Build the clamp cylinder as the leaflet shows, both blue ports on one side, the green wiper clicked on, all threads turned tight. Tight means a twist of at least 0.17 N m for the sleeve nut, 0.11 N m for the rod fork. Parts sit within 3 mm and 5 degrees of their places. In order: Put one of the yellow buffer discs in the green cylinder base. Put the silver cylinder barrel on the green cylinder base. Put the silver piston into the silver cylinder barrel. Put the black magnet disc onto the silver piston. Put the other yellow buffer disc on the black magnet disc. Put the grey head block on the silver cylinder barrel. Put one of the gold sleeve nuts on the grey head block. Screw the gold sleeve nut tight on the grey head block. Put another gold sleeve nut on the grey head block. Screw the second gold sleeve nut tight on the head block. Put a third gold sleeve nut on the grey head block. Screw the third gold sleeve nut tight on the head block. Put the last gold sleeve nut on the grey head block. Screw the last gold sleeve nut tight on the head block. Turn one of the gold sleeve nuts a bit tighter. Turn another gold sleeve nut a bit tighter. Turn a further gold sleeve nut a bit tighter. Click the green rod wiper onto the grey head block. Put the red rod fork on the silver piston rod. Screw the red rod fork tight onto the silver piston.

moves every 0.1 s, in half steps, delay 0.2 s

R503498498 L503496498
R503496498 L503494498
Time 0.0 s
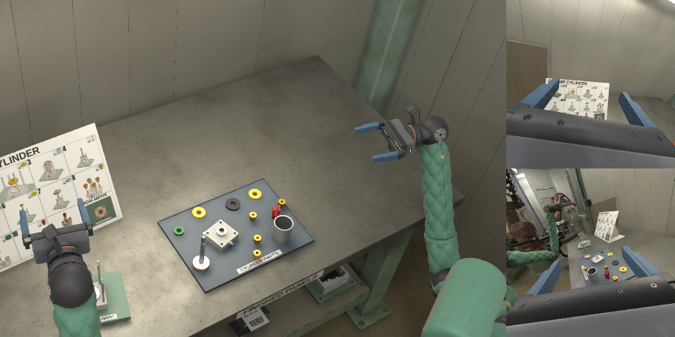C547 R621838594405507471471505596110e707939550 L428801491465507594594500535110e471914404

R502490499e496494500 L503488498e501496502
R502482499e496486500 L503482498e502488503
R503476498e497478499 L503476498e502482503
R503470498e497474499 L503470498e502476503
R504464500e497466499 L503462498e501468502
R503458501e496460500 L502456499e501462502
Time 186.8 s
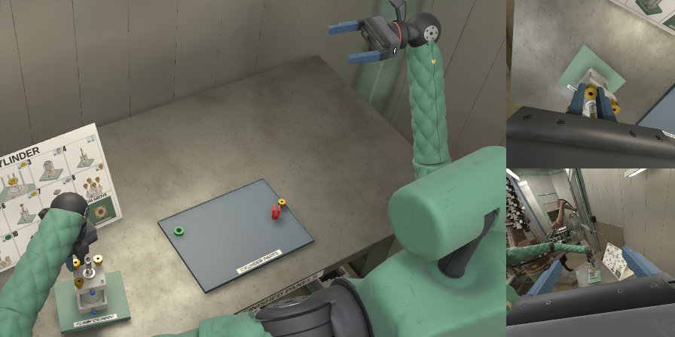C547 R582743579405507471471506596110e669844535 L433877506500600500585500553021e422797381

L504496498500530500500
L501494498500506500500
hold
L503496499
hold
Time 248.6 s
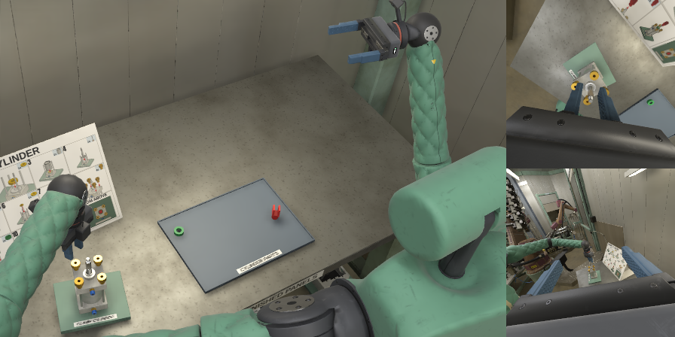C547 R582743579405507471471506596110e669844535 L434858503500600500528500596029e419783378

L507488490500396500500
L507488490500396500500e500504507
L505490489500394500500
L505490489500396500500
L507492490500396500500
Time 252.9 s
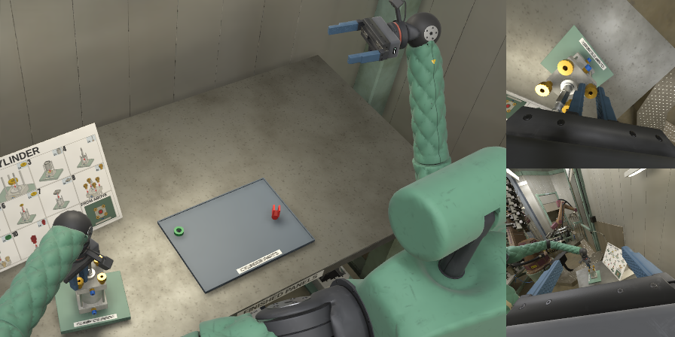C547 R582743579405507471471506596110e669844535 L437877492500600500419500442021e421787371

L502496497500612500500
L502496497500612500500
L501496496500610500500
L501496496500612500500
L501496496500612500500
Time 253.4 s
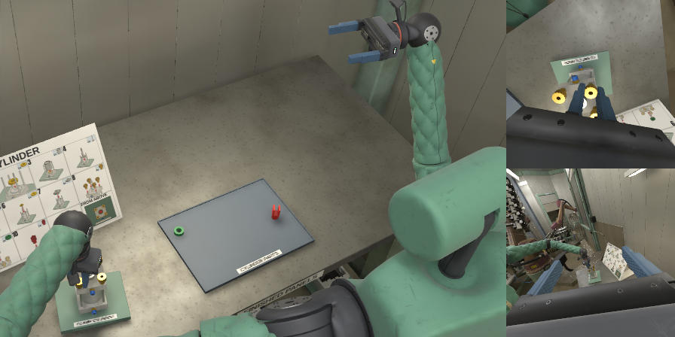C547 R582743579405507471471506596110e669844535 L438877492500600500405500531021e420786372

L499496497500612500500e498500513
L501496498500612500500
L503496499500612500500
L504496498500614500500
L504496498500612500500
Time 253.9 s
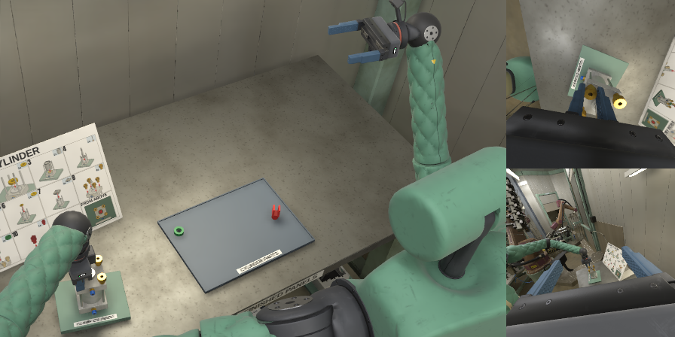C547 R582743579405507471471506596110e669844535 L437877492500600500488500599022e420784372

L504496498500612500500
L502496497500612500500
L501496498502612501500e497498515
L501496498502610501500
L501496498500610500500
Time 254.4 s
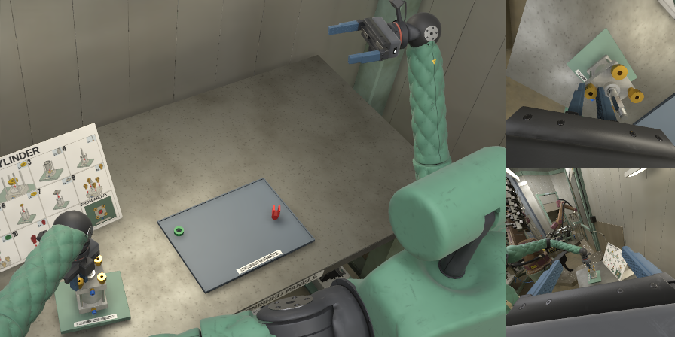C547 R582743579405507471471505596110e669844535 L437877492500600500572500569022e419783373

L502496497500574500500
L501496498500534500500
hold
hold
L501496498499500502510
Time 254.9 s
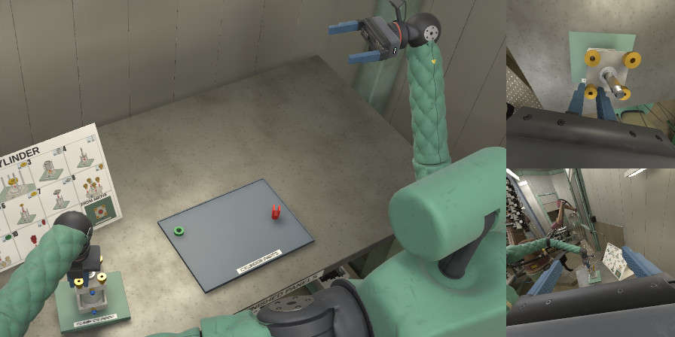C547 R582743579405507471471505596110e669844535 L437877492500600500599500511021e419782373

L501496498499500502507
hold
hold
hold
hold
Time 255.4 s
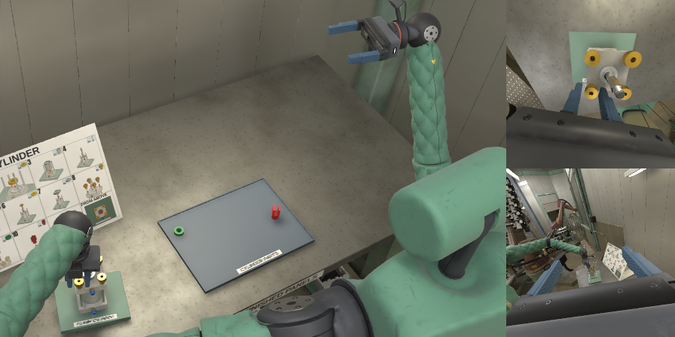C547 R582743579405507471471506596110e669844535 L437877492500600499599500510028e419782373

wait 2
L501484498
L501468498
L503440499
L504420501502494501500
L503414502502470501500
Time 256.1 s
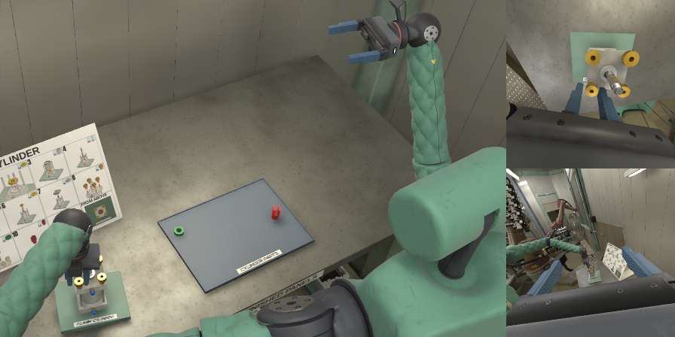C547 R582743579405507471471506596110e669844535 L437871492500600500599500510028e419780372

L507424504500444500500
L506444509498418499500
L508464510498400499500
L510480511500394500500e499510523
L511484512500392500500e499512523
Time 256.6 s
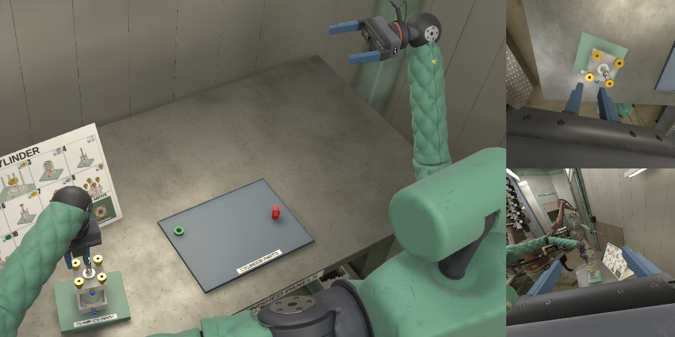C547 R582743579405507471471505596110e669844535 L438855494500600500584500555028e418776371

L510486511500390500500e499512523
L510488511500390500500
L510490511499394502500
L510494511499392502500
L508496513500392500500
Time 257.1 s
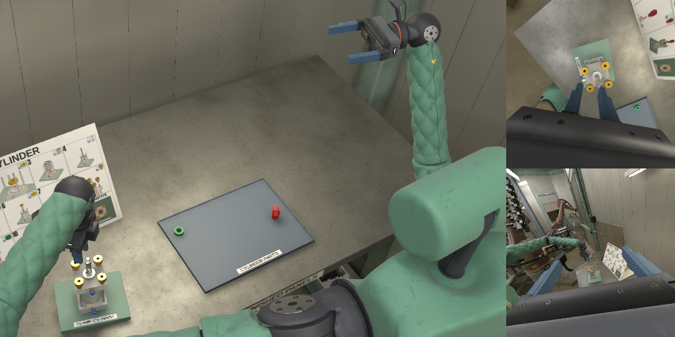C547 R582743579405507471471505596110e669844535 L440852497500600500499500600028e418778374

L510496511500392500500
L510496511500390500500
L510496511500390500500
L510496511500392500500e501516524
L510496511500394500500
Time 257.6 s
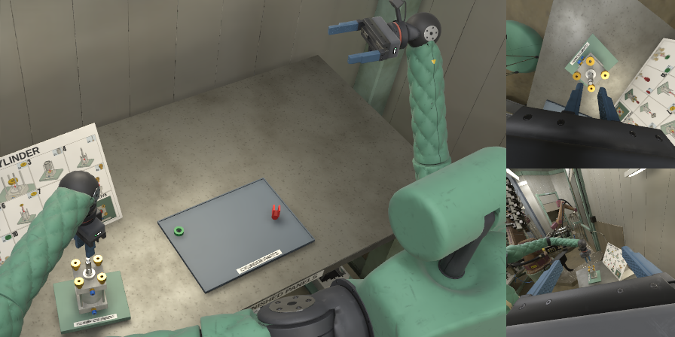C547 R582743579405507471471506596110e669844535 L442852501500600500414500552028e419782377

L508496513500392500500
L510498511500390500500
L508500510499390502500
L510500511499392502500
L510504511500392500500
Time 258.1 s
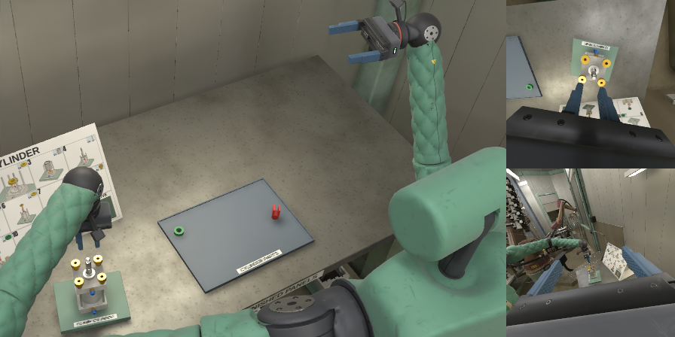C547 R582743579405507471471506596110e669844535 L443852504501600500410500456028e419785380

L510504511502392501500e505522522
L510506511502392501500e505522525
L510510511500394500500e506524528
L510518511500394500500e509534527
L508524510500402500500e509536523
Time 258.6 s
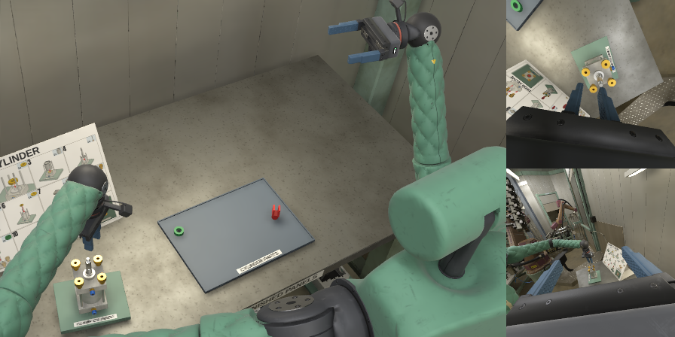C547 R582743579405507471471505596110e669844535 L445854507500600500489500401028e420789384

L507534507500426500500
L505540503500452500500
L504546501502476501500
L503546499
L504546498
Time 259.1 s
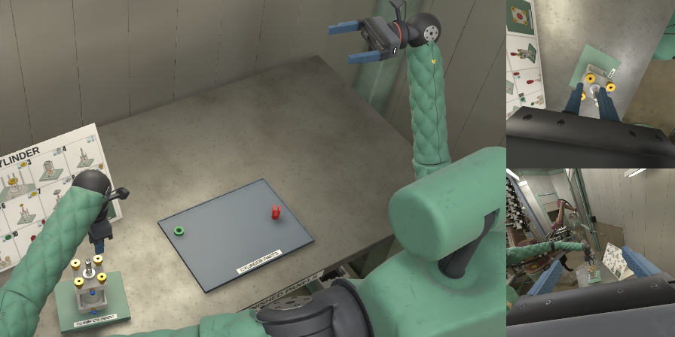C547 R582743579405507471471506596110e669844535 L446863510500600500555500416028e422796386

L503544499
L503538499
L501528498500500500472
L501514498
hold
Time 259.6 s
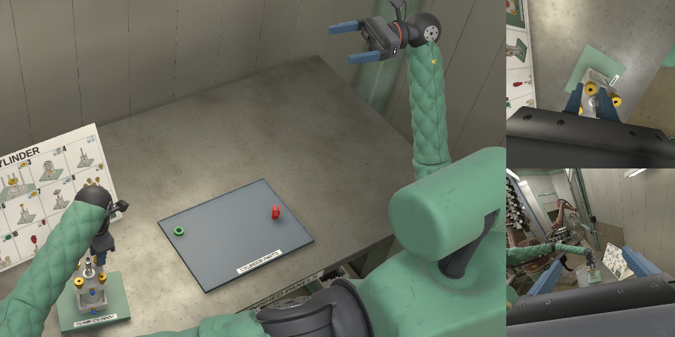C547 R582743579405507471471506596110e669844535 L447876510500600500556500417028e423801386

hold
hold
hold
L503500499500548500500
L503500499500594500500e498494518
L503500499500612500500
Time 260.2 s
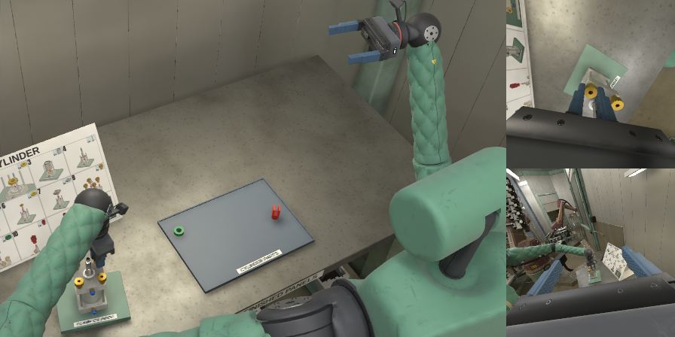C547 R582743579405507471471505596110e669844535 L446877510500600500545500411021e423800386

L501500498500612500500
L502500497502612501500
L502500497502614501500
L502500497500612500500e498492518
L502500497499614502500
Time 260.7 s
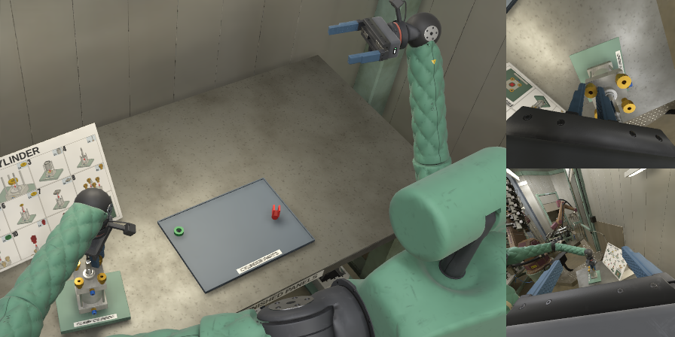C547 R582743579405507471471506596110e669844535 L446877510500600501455501411021e422797387

L502500497499612502500
L502500497500616500500
L502500497500616500500
L501500496499614502500e498494518
L501500496499612502500
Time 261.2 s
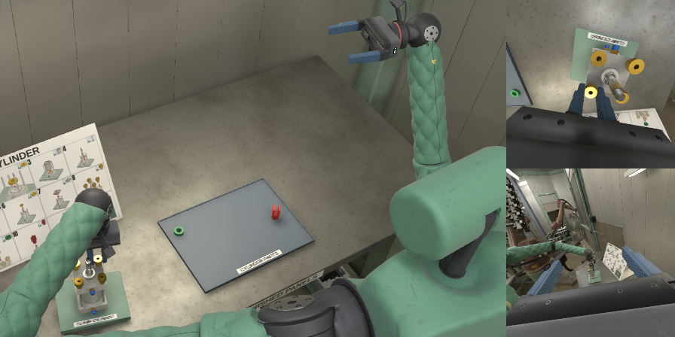C547 R582743579405507471471506596110e669844535 L447877510501600500400501494021e421794388

L501500496499612502500
L501500496500614500500
L499500497500612500500
L501498498500614500500
L501498498499612502500e498494518
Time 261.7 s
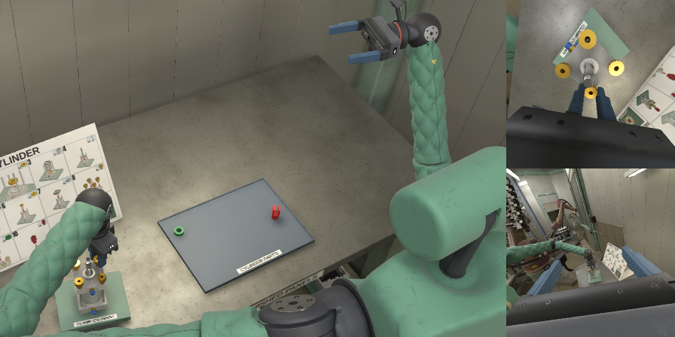C547 R582743579405507471471506596110e669844535 L447877510501600500444500583021e420791389

L501498498502614501500
L504498498500614500500
L505496496500612500500
L504496498500612500500
L502496497500614500500e499494516
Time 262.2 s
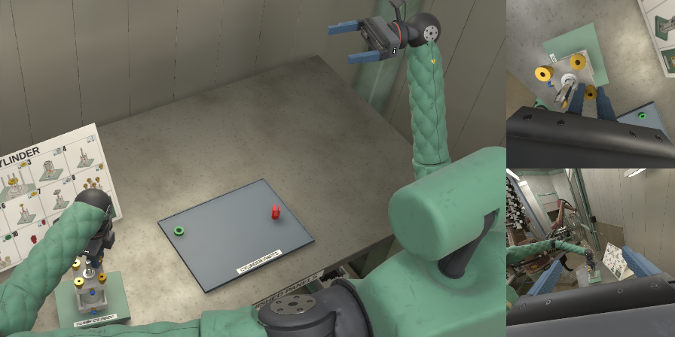C547 R582743579405507471471506596110e669844535 L446877510500600500543500590022e420788390

L502496497500614500500
L501496498502610501500
L501496498500576500500
L501496498500532500500
hold
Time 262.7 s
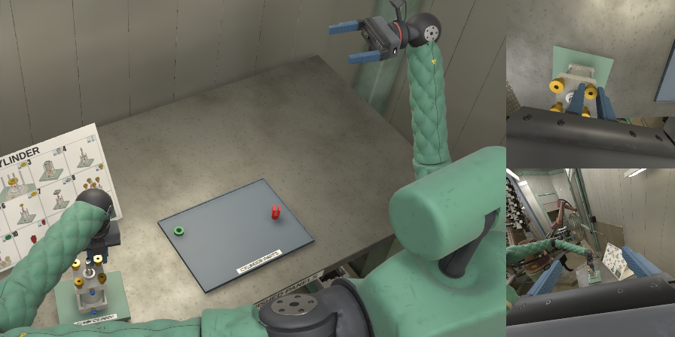C547 R582743579405507471471506596110e669844535 L447877510500600500599500512022e419786391

hold
L501496498500500500510
L501496498500500500507
hold
hold
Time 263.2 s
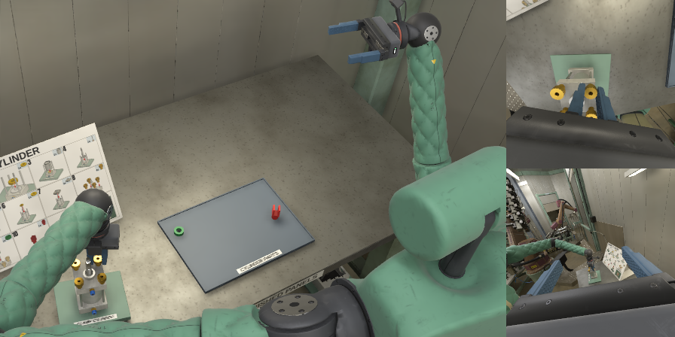C547 R582743579405507471471506596110e669844535 L446877510500600500600500505032e419786391

hold
hold
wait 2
L503486499
L501472498
L497452498502492501500
